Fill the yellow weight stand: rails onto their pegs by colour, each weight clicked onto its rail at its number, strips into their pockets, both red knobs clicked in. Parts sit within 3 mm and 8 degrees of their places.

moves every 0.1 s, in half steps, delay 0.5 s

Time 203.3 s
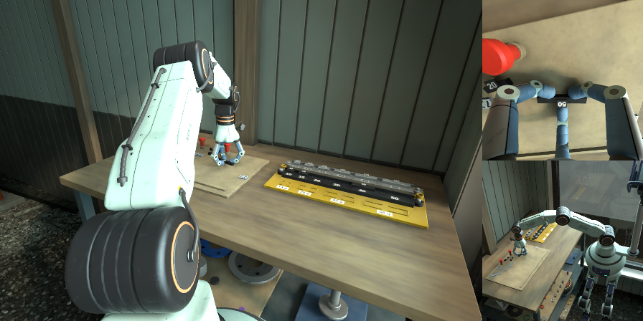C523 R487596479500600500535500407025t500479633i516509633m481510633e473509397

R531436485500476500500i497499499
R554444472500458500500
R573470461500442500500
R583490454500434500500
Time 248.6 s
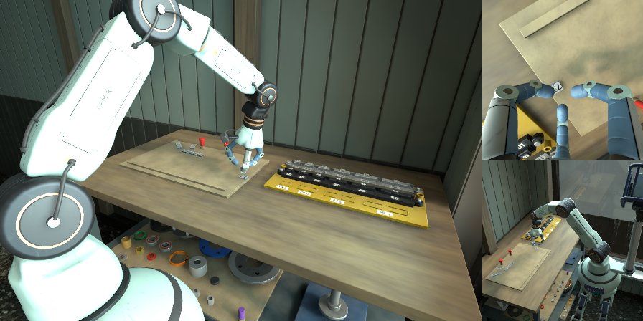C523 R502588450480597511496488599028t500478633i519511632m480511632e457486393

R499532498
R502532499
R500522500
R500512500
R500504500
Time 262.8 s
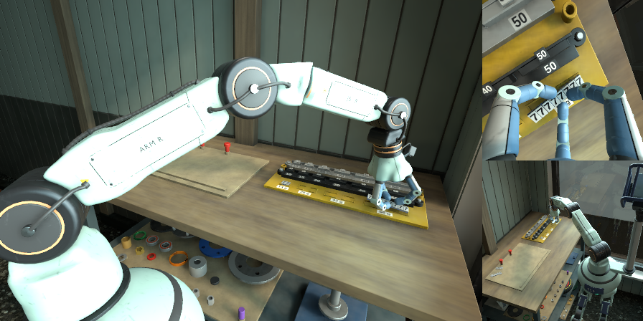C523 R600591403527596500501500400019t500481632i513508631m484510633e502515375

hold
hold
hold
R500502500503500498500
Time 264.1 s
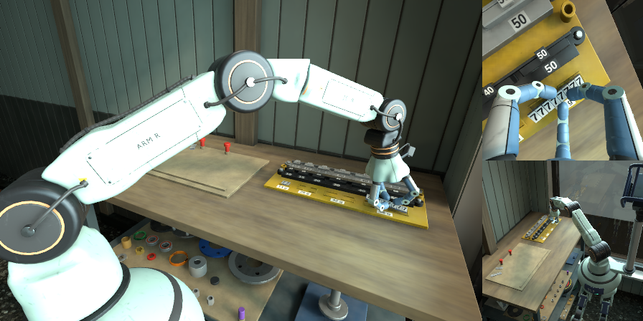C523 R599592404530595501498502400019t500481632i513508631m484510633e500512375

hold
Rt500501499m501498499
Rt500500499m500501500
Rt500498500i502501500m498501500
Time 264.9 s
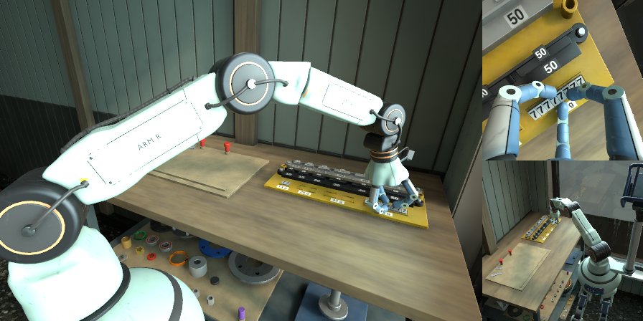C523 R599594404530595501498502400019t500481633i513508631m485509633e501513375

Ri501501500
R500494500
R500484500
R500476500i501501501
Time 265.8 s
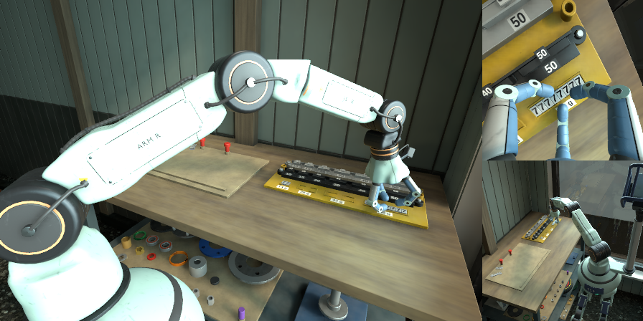C523 R599591404530595501498502400028t500477633i518510631m481511633e500512375

hold
hold
R498480501
R495458506500496500500
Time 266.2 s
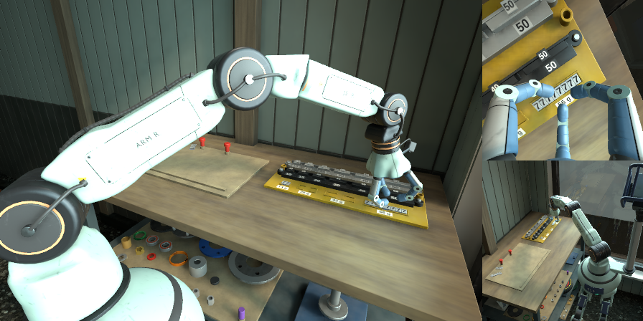C523 R599588404530595501498502400028t500477633i519511632m481511633e500511375

R473446520498488501500
R447446539495478504500
R426462557494468505500
R410484569492462506500
R404496571492460506500
R405500570495460506500
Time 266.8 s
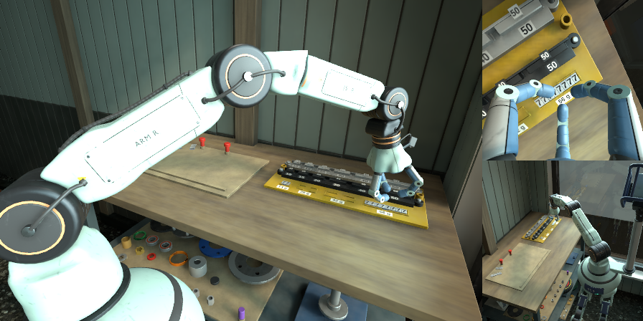C523 R599585404530595501498502400028t500478633i519511633m481511633e499509375

R404500571495458506500
R404498571495458506500
R405498573495460506500
R405500573495460504500
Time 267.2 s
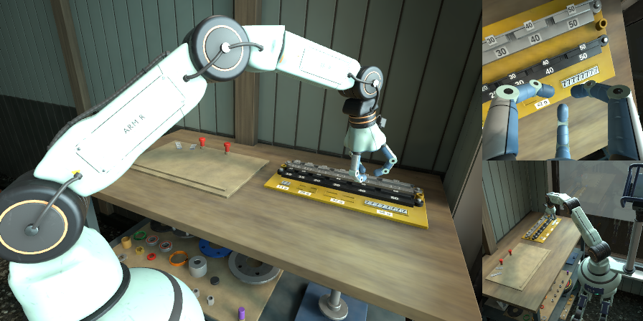C523 R586576414527596503518498402028t500478633i519511633m481511633e488498379

R405500570495458504500
R405500570496458505500
R406500572498460504500
R405500573498458504500
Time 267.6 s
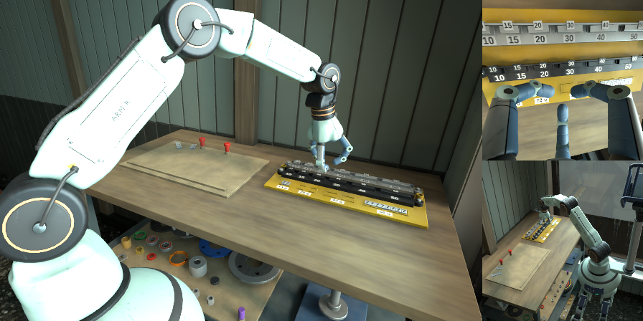C523 R561575431522597506551494414028t500478633i519511633m481511633e475491385

R405498570498458504500
R403500574500458503500
R403500574500458503500
R405500570500458503500
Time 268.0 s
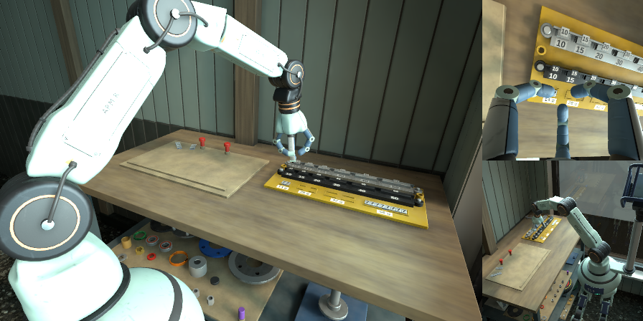C523 R539575447517598509575493435028t500478633i519511633m481511633e464487391

R405500570501458502500
R405500573502458503500
R406500572501460502500
R405500573503460500500
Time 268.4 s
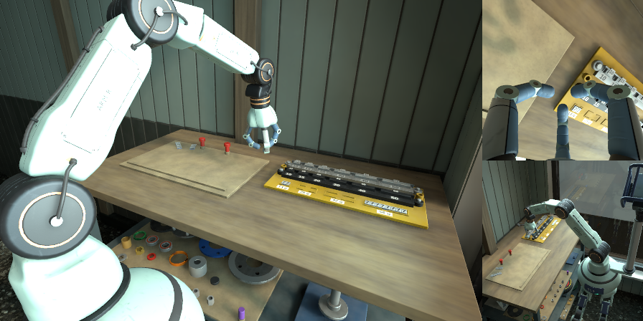C523 R518575463512599512592493462028t500478633i519511633m481511633e454486396

R402500573503458500500
R405500570503458500500
R406500572504458502500
R405500573506458501500
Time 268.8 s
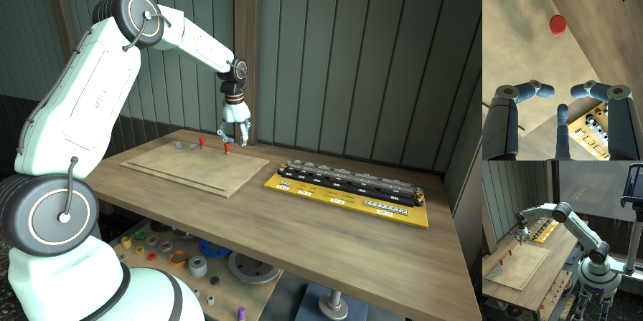C523 R496575479507599515600494494028t500478633i519511633m481511633e446488401

R406500572504460499500
R405502573506458498500
R405506573507458500500
R407512569507460500500
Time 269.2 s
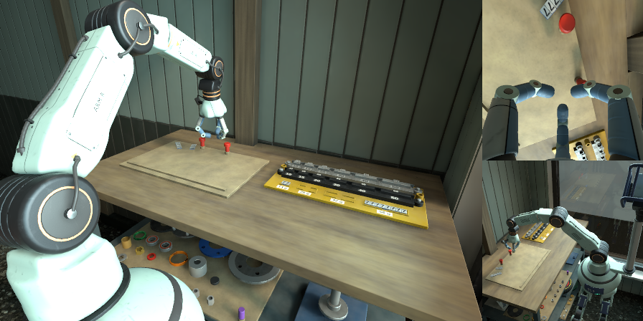C523 R474575495502598517597494525028t500478633i519511633m481511633e439492407

R424536556506468498500
R447556542504478499500
R471558524503488500500
R490546507503494500500
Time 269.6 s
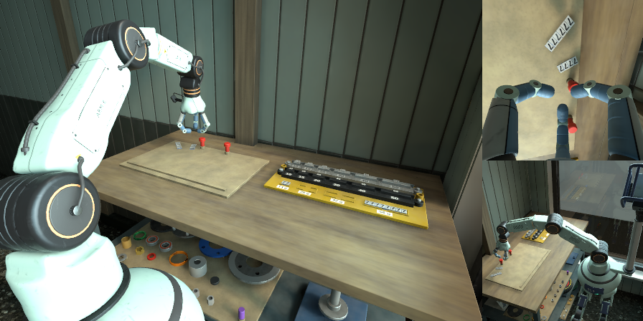C523 R455575508497598519586492551028t500478633i519511633m481511633e432500415

R498524501
R500506500
hold
hold
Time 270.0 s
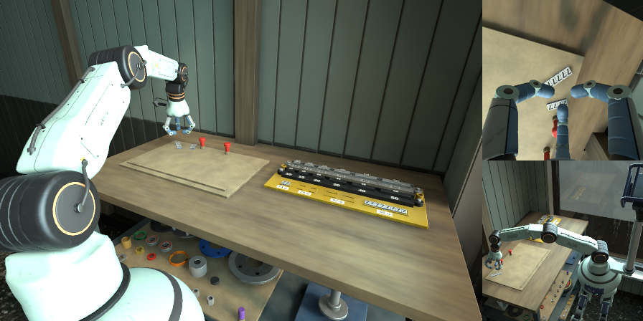C523 R435583523493597522567488573028t500478633i519511633m481511633e428513424

hold
R498516501500502500500
R498532501
R498532501501502502500
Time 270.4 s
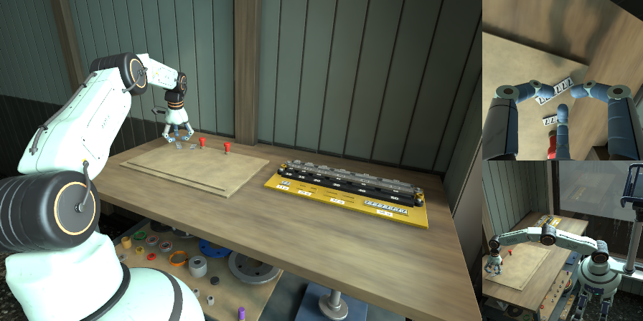C523 R434589524492597523565488575028t500478633i519511633m481511633e427515425

R500524500
R502514499
hold
hold
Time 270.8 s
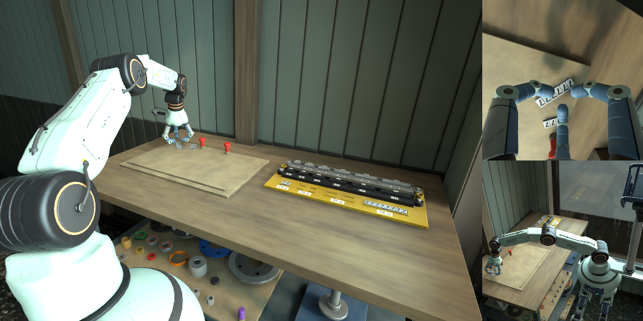C523 R434591524492597523566488574028t500478633i519511633m481511633e427516425

R501502502t500499500
R501500502t500505500i495498500m504497500
Rt500505500
R500500500i495497500
Rt500500499i499499499m501499499
R500496500t500501498i498499498m502498498
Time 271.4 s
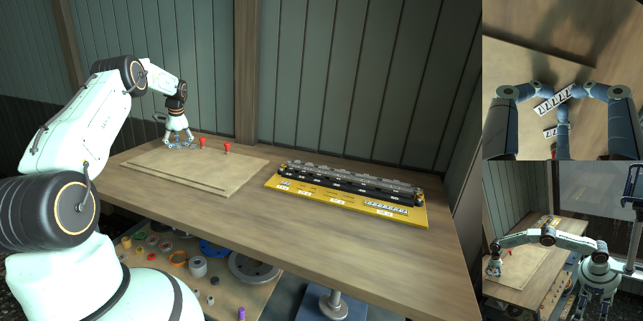C523 R434595524492597524567488573028t500478633i519511633m481512632e427517425

R500482500
R503464498t500502499i498499499m503498499
R514440489500498500500
R529428476499496498500
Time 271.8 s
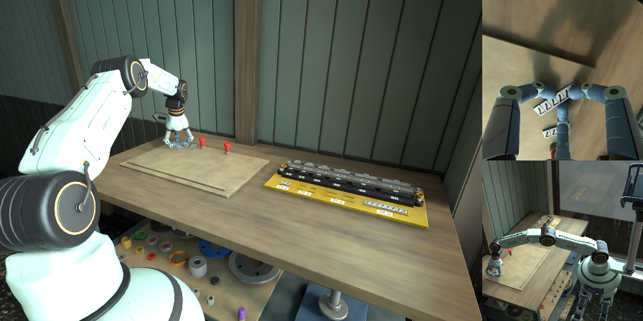C523 R434595524492597524567488573021t500482633i515509633m484510633e427517425

R558444454499490498500
R580470436502486499500
R591486428502486499500
R592494427500486497500
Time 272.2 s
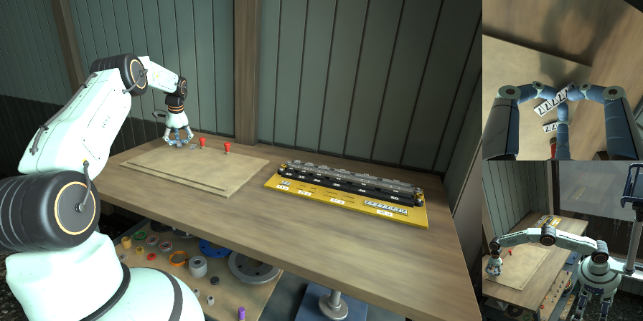C523 R434591524492597524567488573019t500481632i513508631m484510632e427515425

R594500425500486497500
R591500425500486497500
R591500425500484497500m501497498
R591500428499484498500
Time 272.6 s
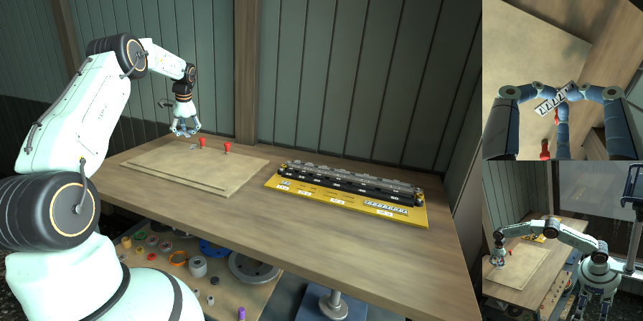C523 R446580515491597524561487578018t500481632i513508631m485510633e431503417

R592500427500486497500
R592500427500486497500
R592500427500484497500
R591500428500486497500
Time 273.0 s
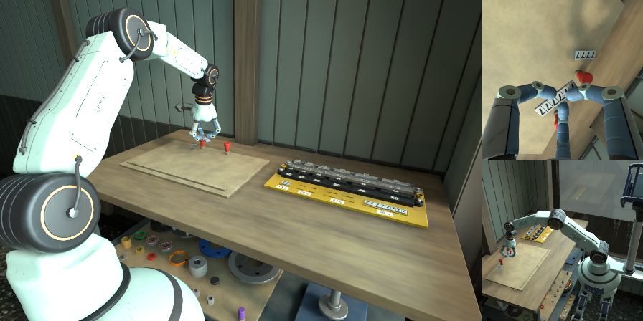C523 R467579499490597524552484584018t500481632i513508631m485510633e439493408

R592500427500486497500
R591500428500486497500
R592500427500486497500
R592500427500484497500
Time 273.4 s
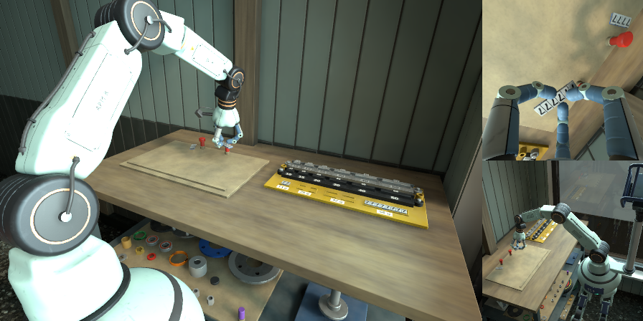C523 R485579485489596524543483589018t500481632i513508631m484510632e447489401

R590500426502484496500
R592500427502486496500
R591500428500486497500
R591500428500486497500
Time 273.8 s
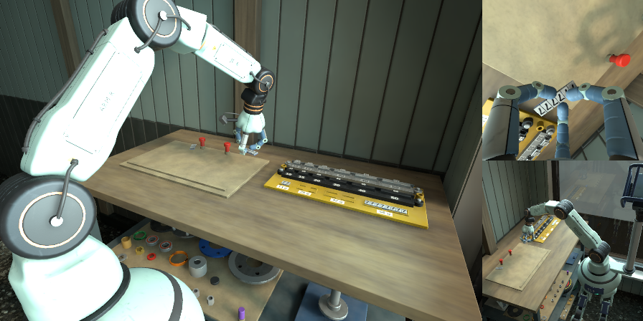C523 R508579467487596524531481593018t500481632i513508631m484510632e458488395

R592500427502486496500
R592500427502486496500
R592502427502486499500
R589508429502486499500
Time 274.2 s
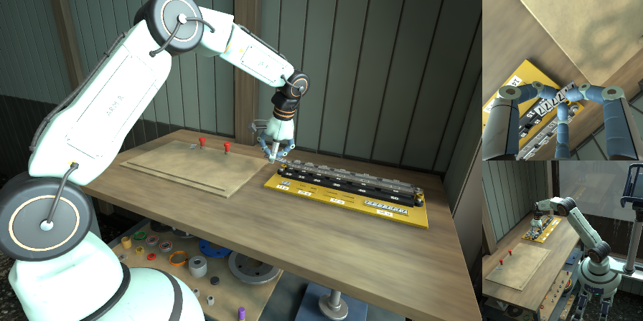C523 R529579450487596524520479596018t500481632i513508631m484510632e470490389

R576528439502488496500
R562544452502490496500
R534548475
R514542489500498500500
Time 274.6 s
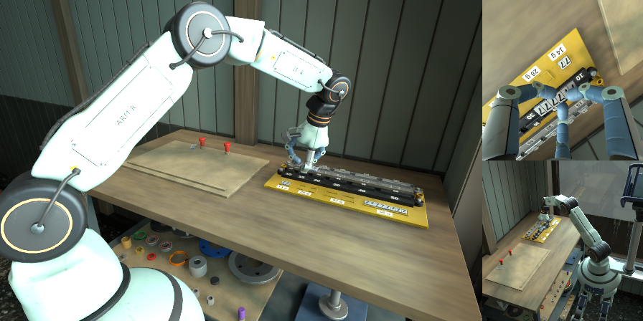C523 R549579434486596523508478597018t500481632i513508631m484510632e483496383

R503524498
R500506500
R497500500499500498500
hold
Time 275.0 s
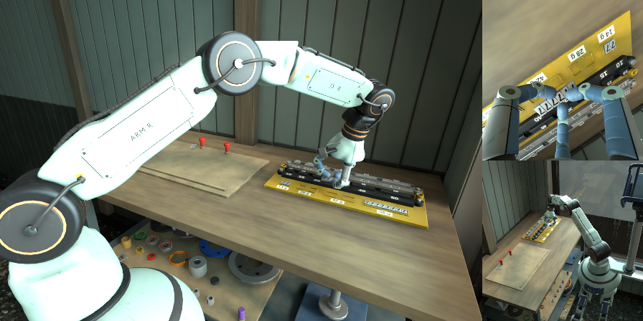C523 R567584421485596523499476597018t500481632i513508631m484510632e496507376

hold
hold
R502506503499506498500
R504510505498510497500
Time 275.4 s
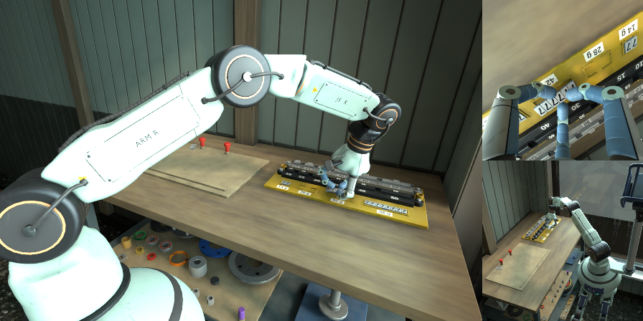C523 R569590419484596523498476597018t500481632i513508631m484510632e499510376

R502506503497508500500
hold
hold
hold
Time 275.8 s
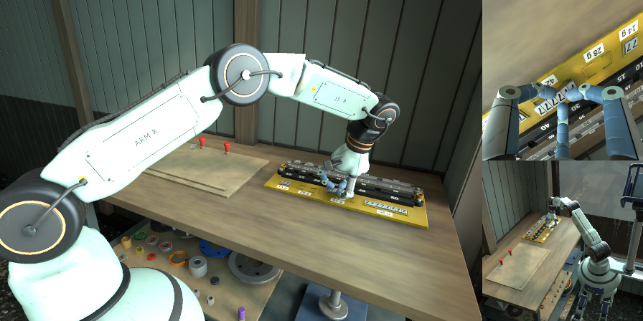C523 R568590419485596523498477597018t500481632i513508631m484510632e498510376

hold
hold
hold
R500508500
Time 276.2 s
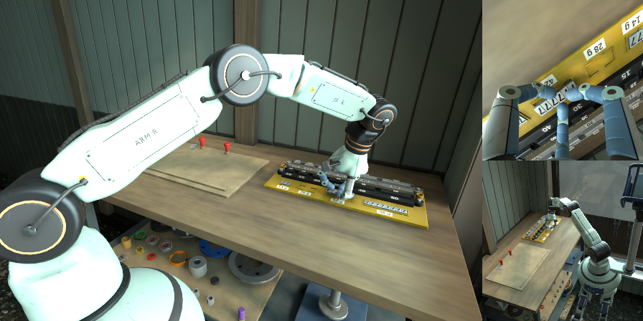C523 R569592420487597522503478598018t500481632i513508631m484510632e498510377

R500516500
R500512500
hold
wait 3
Rt500501499m501498499
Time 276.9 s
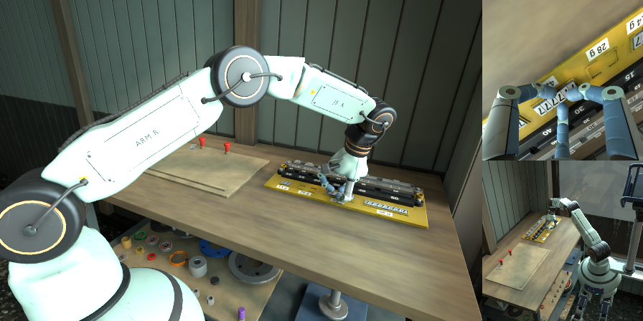C523 R569594420487597522503478598018t500481632i513508631m484510632e498510377

Rt500499500m501500500
Rt500498500i502501500m498501500
Rt500496500i504502500m496502500
Rt500497500i505503500
Ri505503501
R500502500
hold
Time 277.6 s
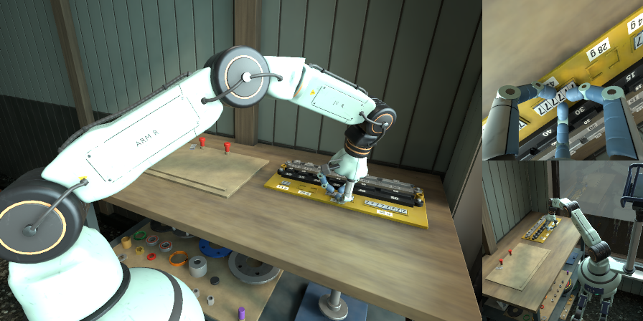C523 R569594420487597522503478598019t500481632i513508631m484509632e499511377

R500496500501500502500
R500484500
R500476500
R500474500
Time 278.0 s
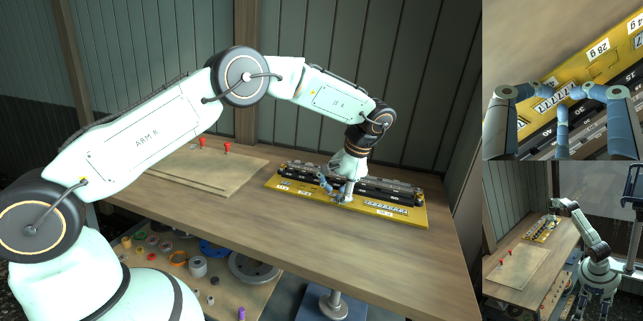C523 R569594420487597522503478598027t500477632i518510631m481511632e499510377

R500482500
R500492500i501500501
hold
hold
